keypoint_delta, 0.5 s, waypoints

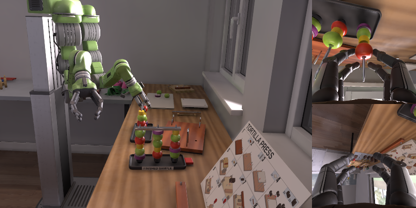R -246 339 944, 25 72 -65, 93 0 36, 44, tips 18 -30 147, 18 30 147, -18 30 146, -18 -30 147. L -44 452 1429, 52 85 6, -11 0 99, 37, tips 19 26 146, 18 -27 146, -18 -18 144, -18 18 144. Base. Camera 585, 1 29 96, 100 -2 0

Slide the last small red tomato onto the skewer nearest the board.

R500500500496500498504500502t500500500i500500500m500500500r500500500 L499505500502500486499500515t500495499i500507499m500500500r500500500
